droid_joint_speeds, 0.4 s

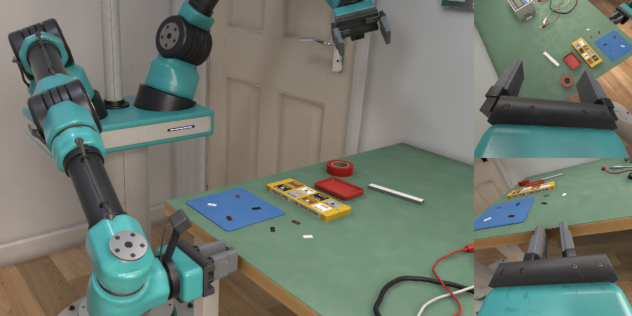R joints 13 87 24 66 95 66, 796 -163 -6, -1 100 0, 100 1 0, 24. L joints 13 15 107 66 23 57, 604 337 299, 76 -39 -52, -58 -77 -27, 94. Camera 1426 -602 442, -76 55 -34, 58 81 3

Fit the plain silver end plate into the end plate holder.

[-0.01, -0.01, 0.04, 0.00, -0.02, -0.02, 0.74, 0.00, 0.00, 0.00, 0.00, 0.00, 0.00, 0.00]
